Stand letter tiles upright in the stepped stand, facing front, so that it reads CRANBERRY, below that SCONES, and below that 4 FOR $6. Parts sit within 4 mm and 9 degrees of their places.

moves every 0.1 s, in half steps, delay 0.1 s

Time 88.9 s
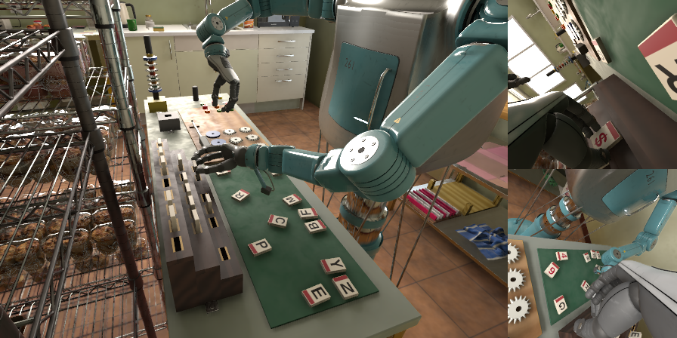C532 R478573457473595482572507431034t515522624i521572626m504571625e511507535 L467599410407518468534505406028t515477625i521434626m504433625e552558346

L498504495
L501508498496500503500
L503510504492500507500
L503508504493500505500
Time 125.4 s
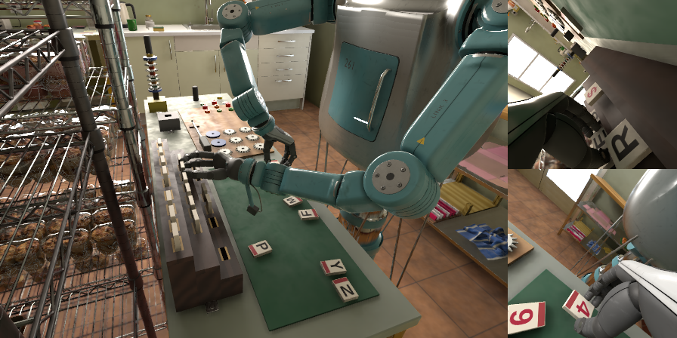C532 R522609434492600498597508522028t515523625i521566626m504567626e488518481 L462592396405493470530502405030t514477625i522433626m504432625e562564341

R501482498490522515500 L502500501t500502500i500498500m500498500
R499484497489522517500 L507496504t500502500i500497500m500497500
R499486497488522519500e501486530 L512490506t500504500i500496500m500496500
R498488495486520518500e503498533 L524478510t501501500i500495500m500499500
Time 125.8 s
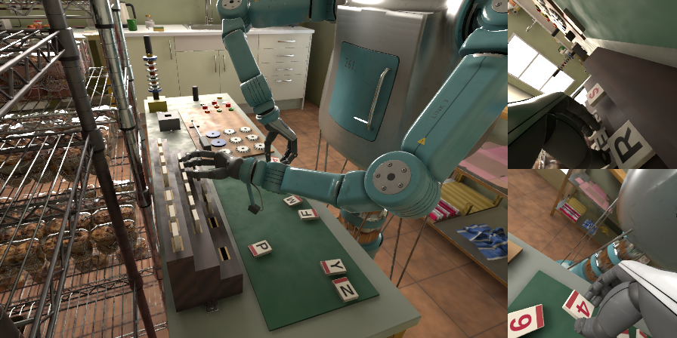C532 R521605433477597492597523502028t515523625i521566626m504567626e488514488 L464591397405494470530502405037t514480625i522429626m504428625e563564340

R497490492487520516500e504502531 L533472510500498500500t501499499i500498499
R496492491489520517500t502506499m500498499 L532476508511494497500t501500499i499498499m500499500
R497494489488520519500 L529486501522488493500m500498500
R496496487486520518500 L535494493527484491500
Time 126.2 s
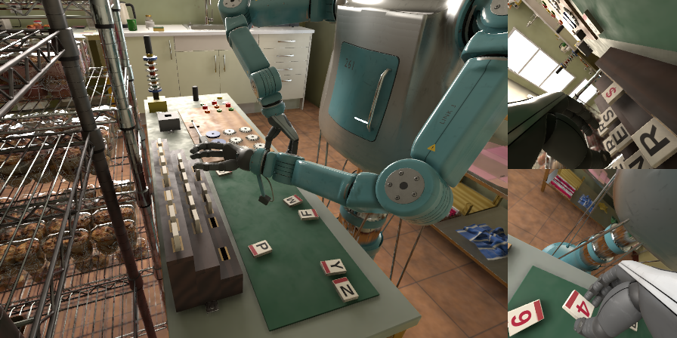C532 R520604431465593488593534488028t516523625i521566626m504566625e489514493 L470587398406499466534508406038t515480624i521427625m504428625e568567338

R494496486486518518500 L542500484530482491500
R492496480486518518500 L550506472530482491500
R492498476485518519500 L555510463531482489500
R491498470484516519500 L560514457531482489500
